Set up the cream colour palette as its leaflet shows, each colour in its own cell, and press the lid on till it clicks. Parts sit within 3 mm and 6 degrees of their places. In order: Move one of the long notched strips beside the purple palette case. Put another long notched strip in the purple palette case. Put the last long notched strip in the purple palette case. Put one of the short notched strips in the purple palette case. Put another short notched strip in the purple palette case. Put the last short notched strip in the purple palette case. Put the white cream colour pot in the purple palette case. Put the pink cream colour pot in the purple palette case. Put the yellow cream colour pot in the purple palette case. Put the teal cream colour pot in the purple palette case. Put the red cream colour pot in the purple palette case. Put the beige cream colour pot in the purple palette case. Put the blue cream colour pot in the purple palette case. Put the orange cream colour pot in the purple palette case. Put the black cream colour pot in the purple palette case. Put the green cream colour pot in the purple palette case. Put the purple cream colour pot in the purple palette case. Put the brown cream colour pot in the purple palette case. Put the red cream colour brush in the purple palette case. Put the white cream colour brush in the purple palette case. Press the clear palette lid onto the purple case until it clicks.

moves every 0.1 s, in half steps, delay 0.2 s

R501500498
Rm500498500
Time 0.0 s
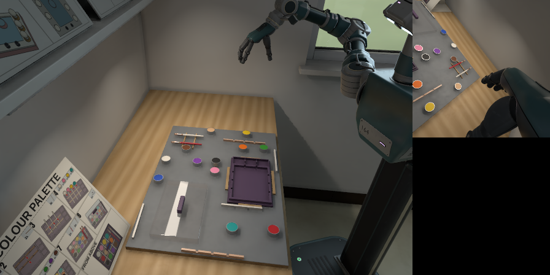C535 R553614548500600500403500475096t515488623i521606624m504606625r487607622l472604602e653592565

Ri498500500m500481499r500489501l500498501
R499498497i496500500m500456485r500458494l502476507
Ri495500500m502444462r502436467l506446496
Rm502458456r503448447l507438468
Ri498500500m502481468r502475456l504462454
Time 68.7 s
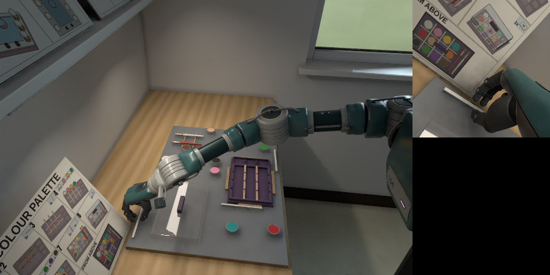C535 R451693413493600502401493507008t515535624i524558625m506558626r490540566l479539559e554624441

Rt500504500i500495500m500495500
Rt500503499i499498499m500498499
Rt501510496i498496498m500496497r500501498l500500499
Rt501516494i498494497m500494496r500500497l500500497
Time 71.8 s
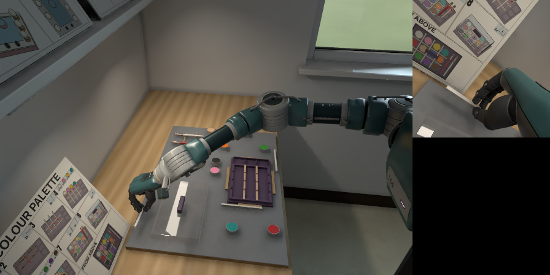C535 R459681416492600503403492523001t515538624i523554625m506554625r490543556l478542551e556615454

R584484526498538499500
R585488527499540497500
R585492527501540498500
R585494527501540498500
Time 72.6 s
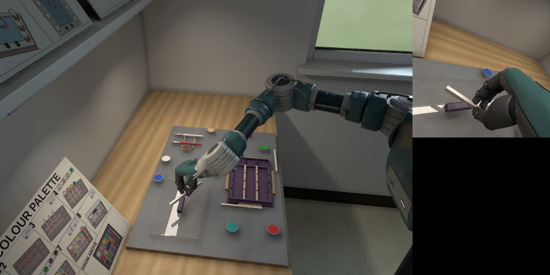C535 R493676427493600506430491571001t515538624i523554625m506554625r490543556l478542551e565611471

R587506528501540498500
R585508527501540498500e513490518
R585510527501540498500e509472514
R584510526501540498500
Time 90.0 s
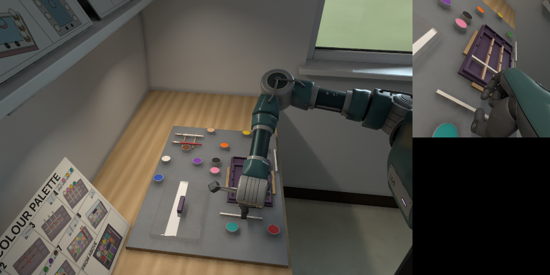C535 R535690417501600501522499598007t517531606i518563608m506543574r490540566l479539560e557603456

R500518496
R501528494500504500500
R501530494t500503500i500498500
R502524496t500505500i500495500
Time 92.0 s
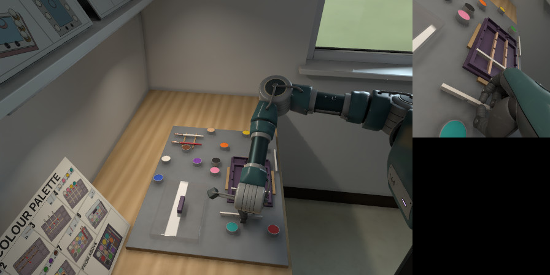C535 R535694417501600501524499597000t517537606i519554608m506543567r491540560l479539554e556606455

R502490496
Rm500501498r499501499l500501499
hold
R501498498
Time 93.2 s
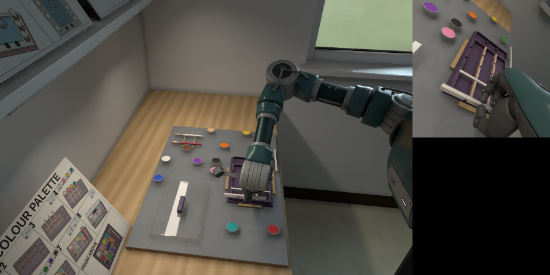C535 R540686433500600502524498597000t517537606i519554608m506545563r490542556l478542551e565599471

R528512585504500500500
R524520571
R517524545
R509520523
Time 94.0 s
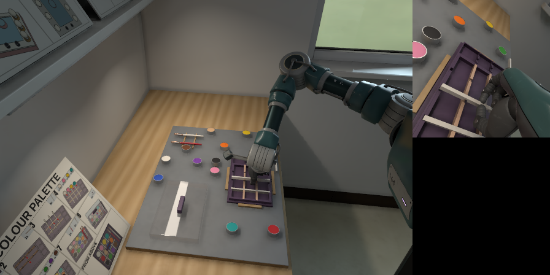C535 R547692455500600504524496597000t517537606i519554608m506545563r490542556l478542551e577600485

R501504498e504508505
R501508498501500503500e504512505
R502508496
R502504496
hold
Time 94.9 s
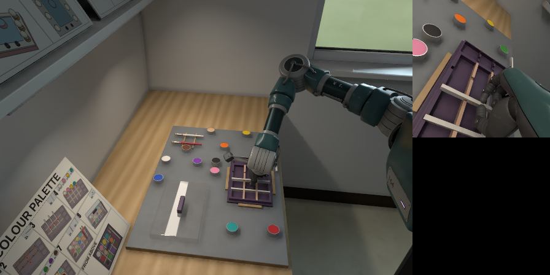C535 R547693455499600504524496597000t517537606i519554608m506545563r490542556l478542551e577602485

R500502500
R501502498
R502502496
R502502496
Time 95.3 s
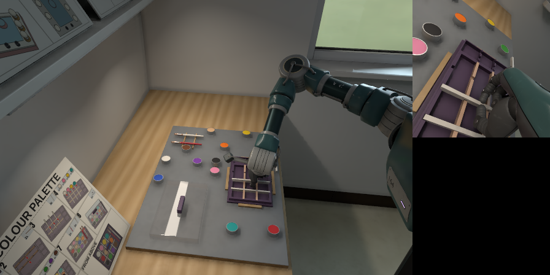C535 R547694455499600504524496597000t517537606i519554608m506545563r490542556l478542551e577602485

R501502498t505520487i505480484r500501500
hold
hold
hold
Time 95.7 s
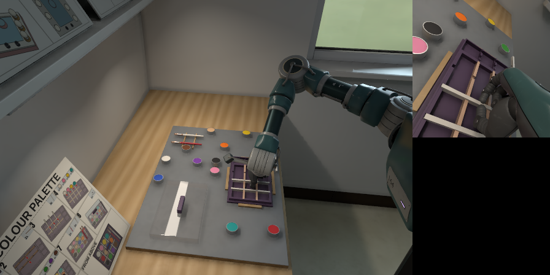C535 R547695455499600504524496597000t517537606i519554608m506545563r490543556l478542551e577603485

Rt503511494i503489493
Rt500500499i500499500
Rt500499500i500501500
Rt500498500i500502500
Rt500498500i500503500
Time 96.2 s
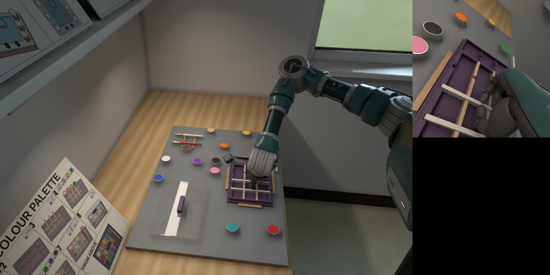C535 R547695455499600504524496597000t517537606i519554609m506545563r490543556l478542551e577603485

Rt500497500i500503500
Rt500495500i499506499m500499504r500498503l501498502
Rt500497500m500499506r500497504l501497503
Rt501500500m500500506r500498507l500498506
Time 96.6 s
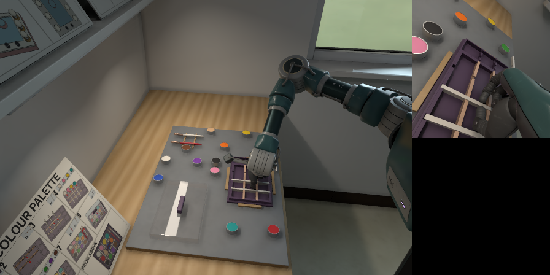C535 R547695455499600504524496597003t517534606i519557609m506545563r490543556l478542551e577603485

R502498496i500501500m500500506
Rm500499505r500499503l500500503
Rr500500502l501500502
R501498498m500500502r500500502
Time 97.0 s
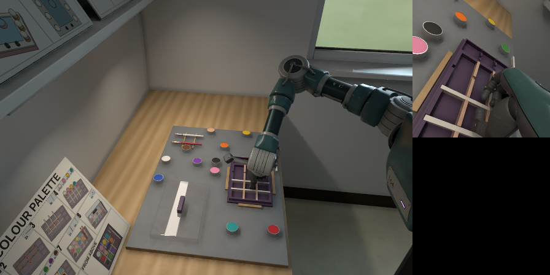C535 R547695455499600504524496597005t517533606i518562608m506544571r490540563l478539557e577603485

Rm500500502l500500502
R501496498r500500502
Rl500500501
R503490499
R503480499
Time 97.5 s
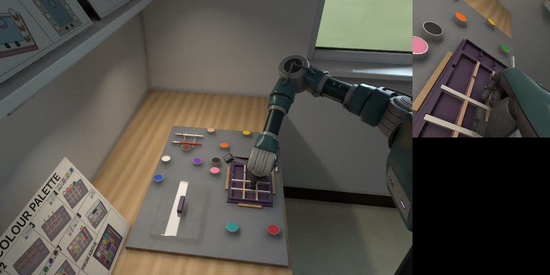C535 R547694455499600504524496597005t517533606i518562608m506543574r490540566l478539559e577602485

R504472502500492500500
R510470507500482500500
R516472517500472500500t500499500i500501500
R519478524500466500500
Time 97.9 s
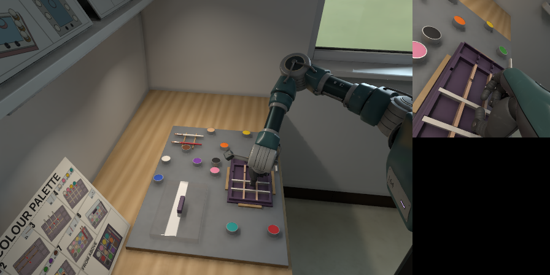C535 R547690455499600504520496598005t517533606i518562608m506543574r490540566l479539560e579600487

R523484525498462499500
R525488526498460499500t500499500e572510549
R525490529500460500500e585528554
R526494532502462501500e589530549
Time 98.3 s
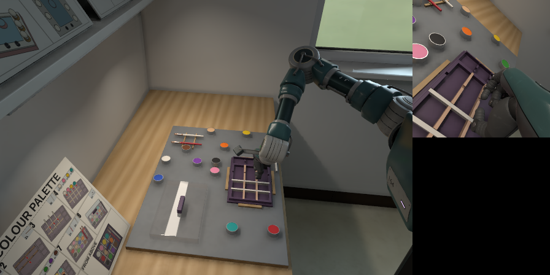C535 R551686460499600502495498600006t517532606i518563608m506543574r490540566l479539560e591598495

R526494532500462500500e598526545
R524494531500462500500e607532541
R526496532500460500500e616530534
R526496532502460501500e619526526
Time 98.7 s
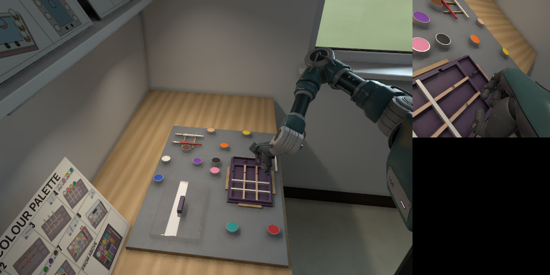C535 R556685467499600501468499595007t517532606i518563608m506543574r490540566l479539560e611604505

R526496532502462501500
R526498532500462500500
R525500534500460500500e623514499
R526500532500460500500e617512492
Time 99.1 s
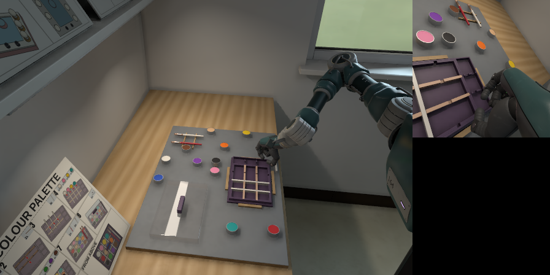C535 R562685474500600501443499582007t517532606i518563608m506543574r490540566l479539560e635609508

R526502532502462501500e612510484
R526504532502462501500e600508478
R523504530500462500500e587504476
R523506530500460500500
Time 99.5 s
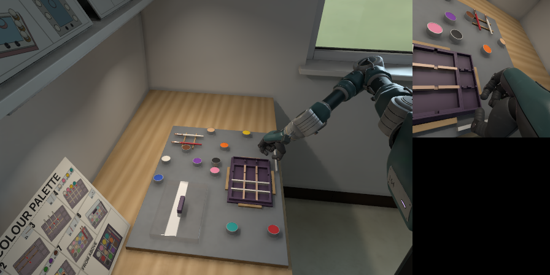C535 R567685481500600501422499563007t517532606i518563608m506543574r490540566l479539560e657611505

R522508527500460500500
R523512525501462498500
R517514520501466498500
R510516515502472501500
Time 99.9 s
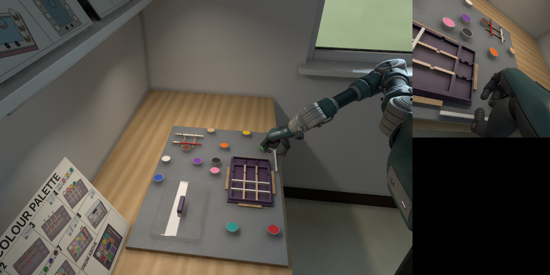C535 R572687488501600501408501538007t517532606i518563608m506543574r490540566l479539560e669609501

R505514507502482501500
hold
hold
hold
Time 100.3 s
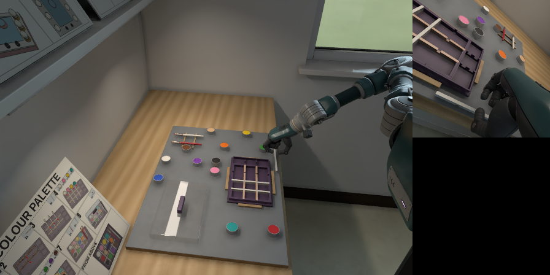C535 R574690491501600502402501522007t517532606i518563608m506543574r490540566l479539560e671607500

R501500498
hold
R501502498
R499502497
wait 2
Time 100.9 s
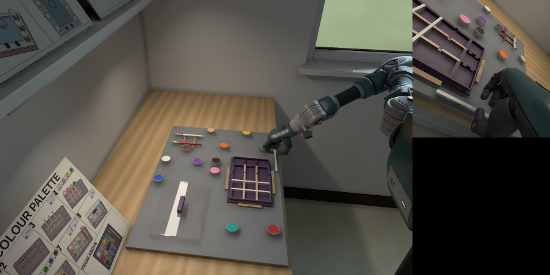C535 R574690491501600502402501522007t517532606i518563608m506543574r490540566l479539560e671607500

hold
R501508498
R502518496498498499500
R502526496
R502530496t500502500i500497500
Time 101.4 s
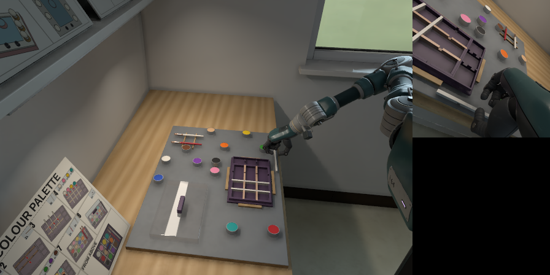C535 R574692491502600501402501521007t517532606i518563608m506543574r490540566l479539560e670607501

R501526498t500505500i500495500e490512502
R501518498
Ri501495500
Ri501495500
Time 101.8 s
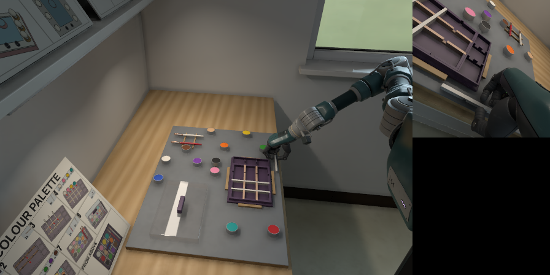C535 R574698491502600501402501521001t517535606i518559608m506543574r490540566l479539560e668609501

Rt500501500i501495500
Rt500502500i500495499
Rt500502498i500497497m500500499r500500499
Rt502510494i502490493m500500497r500500497l500500498
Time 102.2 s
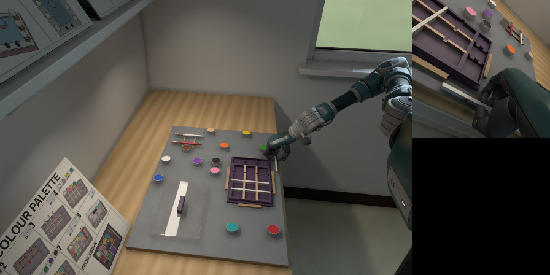C535 R575698490502600501402501521000t517536607i519554608m506543574r490540566l479539560e668609501

Rt503517488i504484487l501500497
Rt503518488i504483487m500500497r500500497
Rt503520487i504481487m500500497r500500497l501501497
Rm500500497r500500497
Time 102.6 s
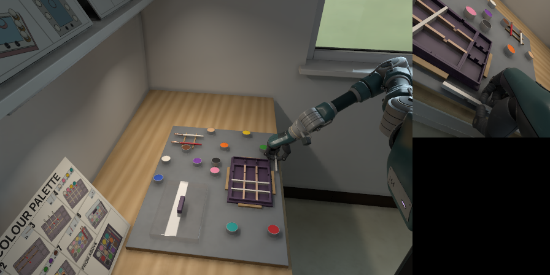C535 R575698490502600501402501521000t518537606i519554607m507543571r490540563l479539557e668609501

R499494497m500500497r500500497l500500498
R499484497m500500497r500500497l500500498
R501474498
R501468498i504481485m500500497r500501497l500501498
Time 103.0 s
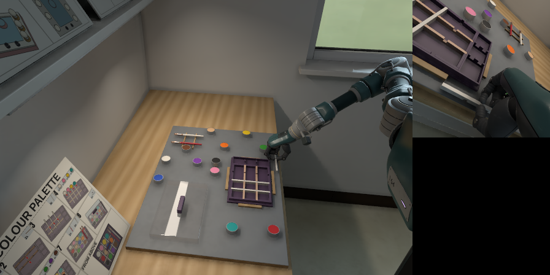C535 R574696490502600501402502521000t518537606i519553608m507543568r491540560l479540554e669609501

R501478498
hold
R501498498m500501498r499501499l500501499
hold
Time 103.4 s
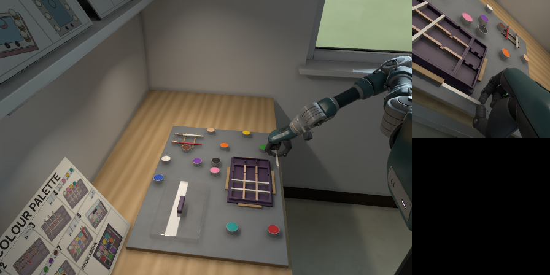C535 R575692490502600501402501521000t518537606i519553608m507543565r491541557l479541552e670607500

R499498497500502500500
R497490496500506500500m500501499r500502499l500501499
R495480493500510500500
R490476488500522500500
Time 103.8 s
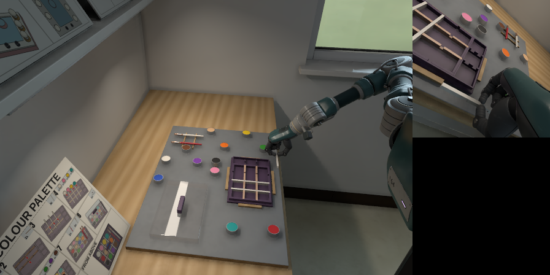C535 R574691490502600501403502523000t518537606i519553608m507545563r490542556l478542551e671608500

R486476484500532500500
R482480479500536500500
R480484478502536501500
R480488478502536501500
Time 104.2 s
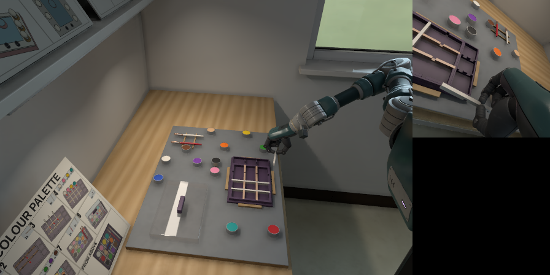C535 R572687488501600500409501542000t518537606i519553608m507545563r490543556l478542551e667609502

R478490477500538500500
R477492475500538500500
R477494475500536500500
R479496475500536500500
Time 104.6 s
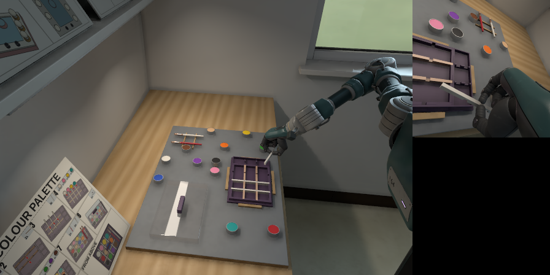C535 R567684483501600501424500564000t518537606i519553608m507545563r490543556l478542551e654610506

R479496475500538500500
R477496475502538501500
R477498475503536499500e402488501
R477500475503536499500
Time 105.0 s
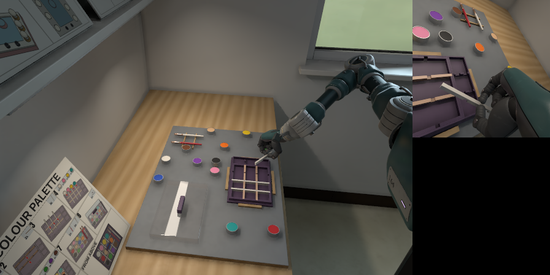C535 R562684479500600501443499582000t518537606i519553608m507545563r490543556l478542551e636609508

R479502475501538498500
R479504475500538500500e413494486
R478504477500538500500e419494482
R478504477501536498500e425498479
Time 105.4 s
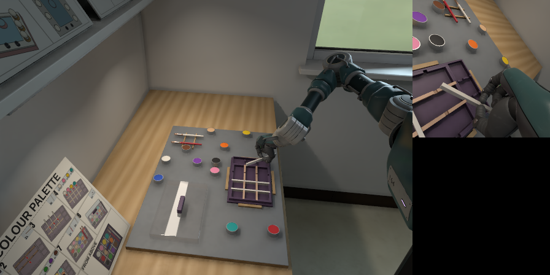C535 R557684474501600502467498595000t518537606i519553608m507545563r490543556l478542551e616607506

R481508476501536498500e431504477
R481510476501538498500e434504475
R480510478500538500500
R482514479503536499500
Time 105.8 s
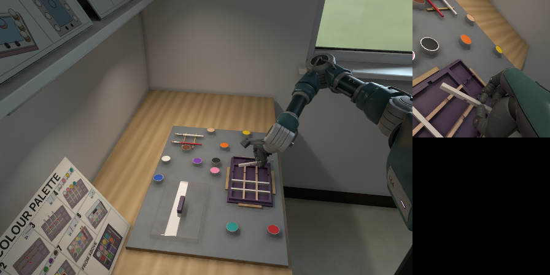C535 R552686470502600503494497600000t518537606i519553608m507545563r490543556l478542551e601607501

R485518481503534499500
R490520485500528500500
R496520491500520500500
R500512496500510500500
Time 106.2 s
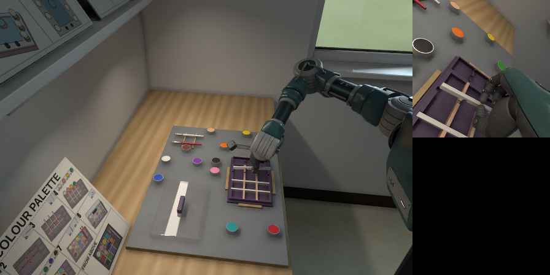C535 R549690466503600504518496598000t518537606i519553608m507545563r490543556l478542551e591610496

R499504497
hold
hold
hold
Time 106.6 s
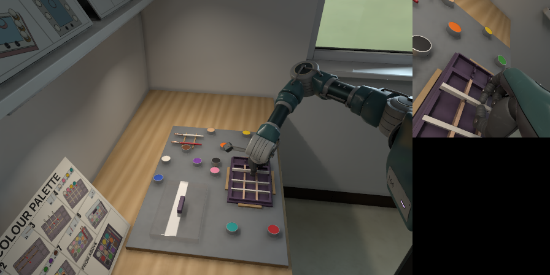C535 R548691466503600504522496597000t518537606i519553608m507545563r490543556l478542551e590611495

hold
R503498499
hold
hold
R501498498
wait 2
R503502499499500502500
R503508499
R504508497
R500506496
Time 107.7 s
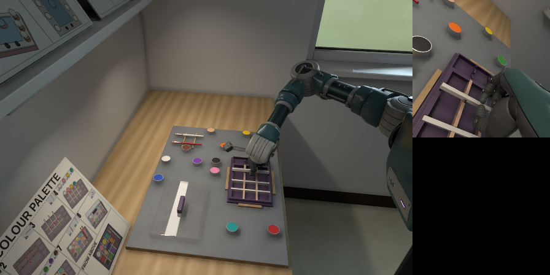C535 R548692466502600503522497597000t518537606i519553608m507545563r490543556l478542551e590611495

R502504496
R504502497
R504502500
R502502501
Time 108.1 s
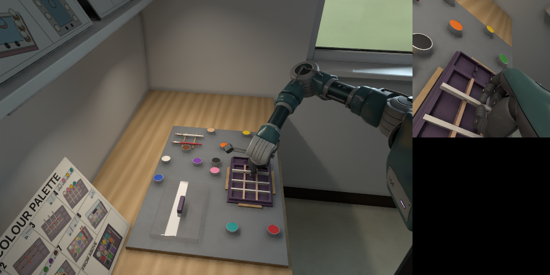C535 R548693466502600503522497597000t518537606i519553608m507545563r490543556l478542551e590612495

R500502500
R500502500
R501502498
R502502496
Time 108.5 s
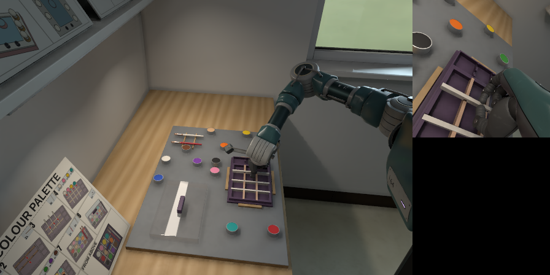C535 R549694466502600503522497597000t518537606i519553608m507545563r490543556l478542551e590612495

R501502498
R501502498
hold
hold
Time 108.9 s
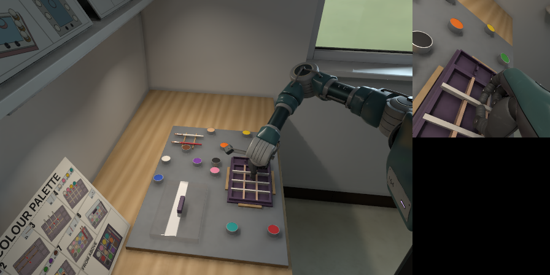C535 R549694466502600503522497597000t518537606i519553608m507545563r490543556l478542551e590612495

hold
Rt502511494i502490494
Rt499500500i500499500
Rt500499500i500501500
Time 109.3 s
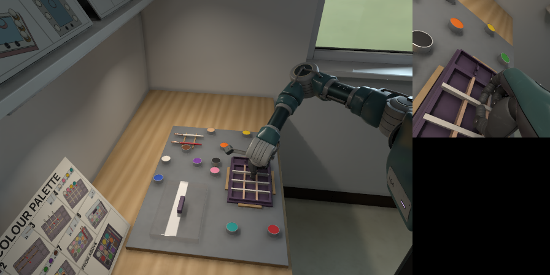C535 R548694466502600503522497597000t517537606i519553608m507545563r490543556l478542551e590612495

Rt500498500i500502500
Rt500498500i500503500
Rt500497500i500503500
Rt500495500i499506499m500499504r500498504l501498502
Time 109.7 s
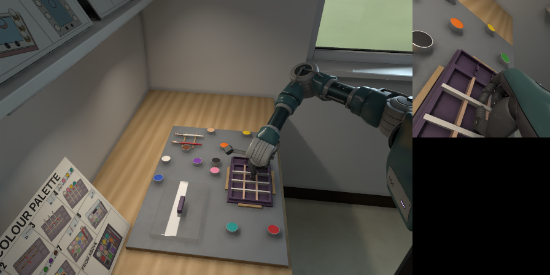C535 R548694466502600503522497597001t517535606i519555609m507545563r490543556l478542551e590612495

Rt500497500m500498507r500499503l500499502
Rt501500500m500499508r500498507l500499504
Ri500501500m500500506l500499503
Rm500500502r500500504l501497504
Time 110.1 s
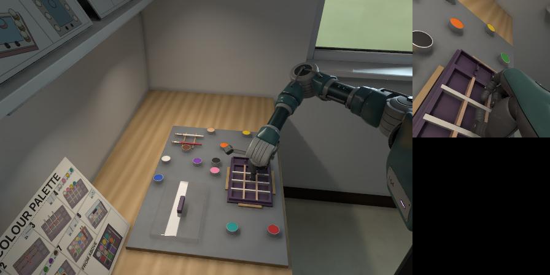C535 R548694466502600503522497597006t517531606i518561608m507543569r490542560l478541553e590612495

Rt500501500m500500502r500500502l501498503
R501496498m499500502r500500502l501499503
hold
Rm500500502r500500502
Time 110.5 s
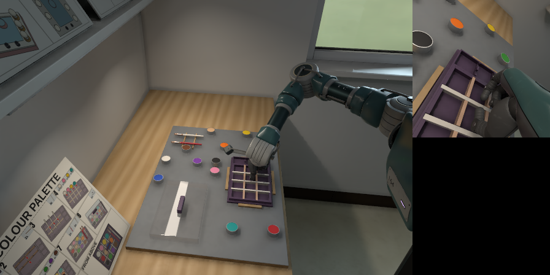C535 R548694466502600503522497597005t518533606i518561608m507543572r490541564l479538557e590612495

Rr500499501l500500501
R503492499
R503484499
R502470496l500501501
R502458496
